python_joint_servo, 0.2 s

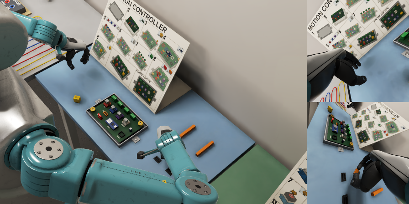R joints 77 53 -111 107 46 -25 28, 434 -181 837, 2 0 -100, 65 76 1, 7, tips 18 31 107, 18 61 109, 6 45 63. L joints 47 68 -70 122 30 -63 66, 423 297 880, -6 2 -100, -100 -3 6, 36, tips 15 -21 124, 21 -72 125, 5 -72 125. Torso joints 351. Base. Camera -35 -654 1917, 42 47 -78, 76 -65 1
right.servo_j([1.348, 0.932, -1.939, 1.874, 0.798, -0.437, 0.496])
right.gripper.move(0.007)
right.move_thumb(0.018, 0.031, 0.107)
right.move_index(0.018, 0.061, 0.109)
right.move_middle(0.006, 0.045, 0.063)
left.servo_j([0.814, 1.182, -1.217, 2.133, 0.519, -1.093, 1.158])
left.gripper.move(0.036)
left.move_thumb(0.015, -0.021, 0.124)
left.move_index(0.021, -0.072, 0.125)
left.move_middle(0.005, -0.072, 0.125)
torso.move(0.351)
base.move(0.000, 0.000, 0.000)

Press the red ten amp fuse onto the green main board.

right.servo_j([1.463, 0.874, -2.076, 1.795, 1.025, -0.324, 0.294])
right.gripper.move(0.000)
right.move_thumb(0.018, 0.034, 0.105)
right.move_index(0.019, 0.055, 0.106)
left.servo_j([0.813, 1.182, -1.217, 2.134, 0.518, -1.093, 1.158])
left.move_thumb(0.015, -0.021, 0.125)
left.move_index(0.021, -0.073, 0.125)
left.move_middle(0.004, -0.072, 0.125)
